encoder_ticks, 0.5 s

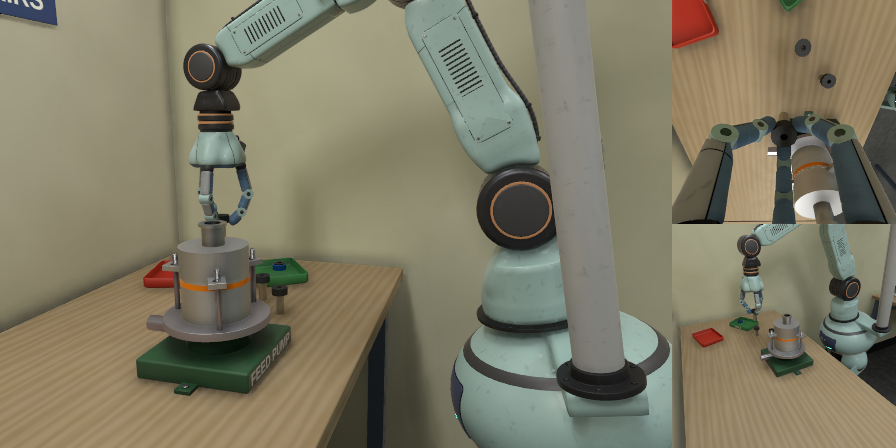R joints 2 10 97 1 62 -153, 453 -12 181, -1 0 -100, -88 48 1, 22, tips 0 -19 147, 17 10 147, -17 10 146. Torso joints 165. Base. Camera 26 799 356, 25 -95 -20, -97 -26 0
2068,2166,3154,2055,2753,304,22,0,-19,147,17,10,147,-17,10,146,165,0,0,2048

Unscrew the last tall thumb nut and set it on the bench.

2135,2326,3062,2069,2681,433,7,0,-2,139,-3,-2,135,3,-2,134,165,0,0,2048
